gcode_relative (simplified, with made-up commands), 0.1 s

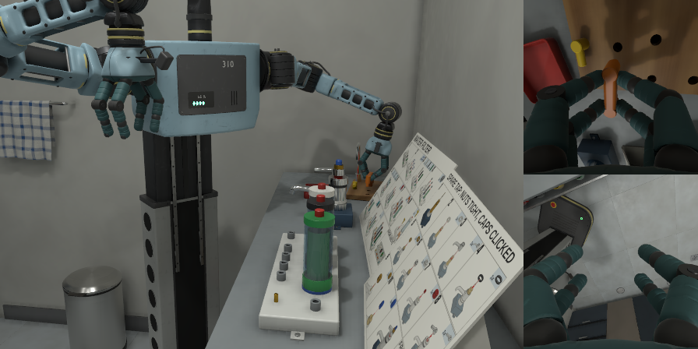R 351 -301 351, -1 0 -100, 45 -89 0, 56, tips 19 -36 131, 19 36 131, -19 36 131, -19 -36 131. L 116 604 85, -20 -12 -97, 83 50 -24, 7, tips 18 11 129, 19 -12 130, -19 -11 130, -19 12 130. Base. Camera 1124 -582 464, -79 57 -24, 59 81 0

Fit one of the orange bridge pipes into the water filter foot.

T1 G91 G1 X0.0 Y0.0 Z0.0 A0.0 B0.0 C0.0 S56.9
T2 G91 G1 X12.1 Y-12.6 Z14.5 A0.1 B0.0 C-3.7 S0.0
